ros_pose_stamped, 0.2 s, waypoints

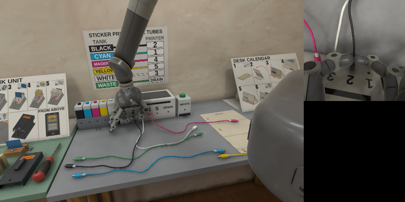R 692 -88 39, 6 -16 -99, 49 86 -11, 0, tips 0 -14 159, 30 111 168, 0 8 160, -30 111 168. Base. Camera 122 332 405, 67 -64 -36, -71 -71 -6
pose: {position: {x: 0.6920, y: -0.0883, z: 0.0394}, orientation: {x: 0.251, y: 0.964, z: -0.069, w: 0.051}}
gripper: {position: 0.0000}
thumb: {thumb_x: 0.0000, thumb_y: -0.0137, thumb_z: 0.1587}
index: {index_x: 0.0303, index_y: 0.1111, index_z: 0.1679}
middle: {middle_x: 0.0000, middle_y: 0.0082, middle_z: 0.1605}
ring: {ring_x: -0.0303, ring_y: 0.1112, ring_z: 0.1675}
base: {forward: 0.0000, left: 0.0000, turn_left: 0.000}

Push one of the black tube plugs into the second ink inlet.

pose: {position: {x: 0.6979, y: -0.0901, z: 0.0413}, orientation: {x: 0.239, y: 0.967, z: -0.068, w: 0.052}}
thumb: {thumb_x: 0.0000, thumb_y: -0.0067, thumb_z: 0.1547}
index: {index_x: 0.0303, index_y: 0.1128, index_z: 0.1664}
middle: {middle_x: 0.0000, middle_y: -0.0018, middle_z: 0.1545}
ring: {ring_x: -0.0303, ring_y: 0.1104, ring_z: 0.1682}
